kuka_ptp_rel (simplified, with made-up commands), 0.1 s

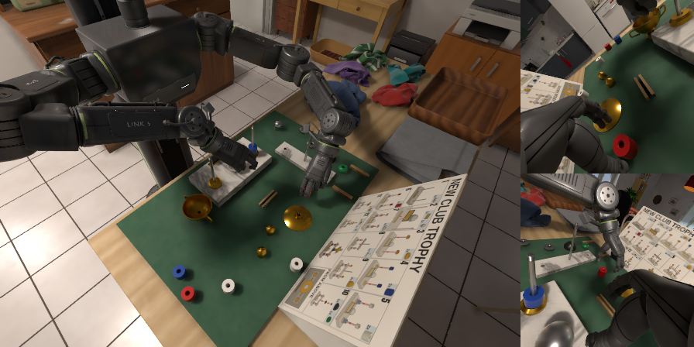R joints 119 37 -122 124 66 -37 84, 454 -20 138, -12 26 -96, 92 40 0, 54, tips 13 6 104, 20 73 105, 6 73 105, -8 34 55, -18 33 50. L joints 80 29 -83 63 108 -61 -49, 623 99 61, 0 0 -100, -26 97 0, 54, tips 12 -5 105, 20 -72 106, 5 -72 105, -8 -34 55, -18 -33 50. Torso joints 643. Base. Camera 777 -321 657, -39 47 -79, 74 67 3

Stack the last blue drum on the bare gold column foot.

R: PTP_REL {A1 -1.22, A2 3.88, A3 0.17, A4 -1.36, A5 4.98, A6 0.35, A7 -9.66}
R: GRIP(53.8)
L: PTP_REL {A1 0.05, A2 -0.01, A3 0.01, A4 -0.01, A5 0.02, A6 -0.05, A7 0.02}
